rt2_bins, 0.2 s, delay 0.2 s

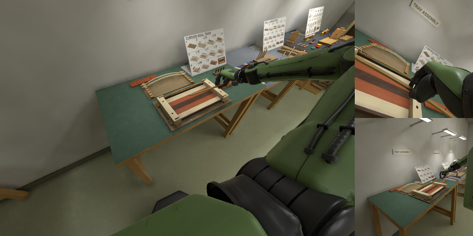R 565 -485 160, 29 3 -96, 96 -1 29, 3, tips 15 38 124, 24 56 125, 6 56 125, -10 38 59. Base. Head -23 52. Camera 120 -30 588, 57 -24 -78, -39 -92 0

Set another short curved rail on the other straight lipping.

0 119 159 120 131 138 140 255 128 128 128 128 128 128 128 128 128 128 128 128 128 128 128 128 128
